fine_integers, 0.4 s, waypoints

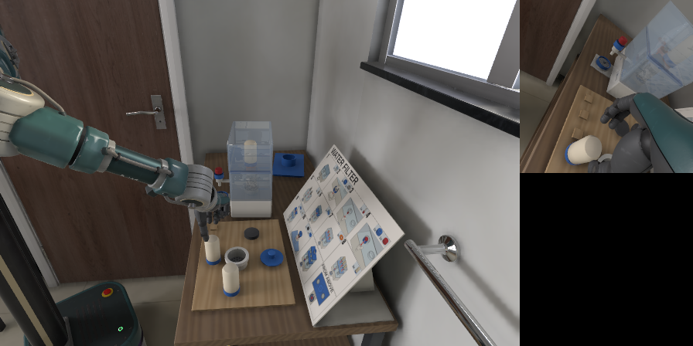R 397 -479 124, 0 0 -100, 69 72 0, 53, tips 14 13 125, 24 81 125, 6 81 126, -10 40 66, -21 39 59. Base. Camera 138 -1043 628, 53 70 -49, 80 -60 0
39710,-47881,12393,11666,29157,12,5305,1445,1297,12466,2402,8075,12548,593,8128,12580,-958,4002,6599,-2099,3883,5919,0,0,0

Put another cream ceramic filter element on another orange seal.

39765,-47987,11528,11673,29149,-31,5322,1456,1278,12466,2402,8092,12550,592,8137,12579,-959,4004,6612,-2093,3945,5861,-1,4,7
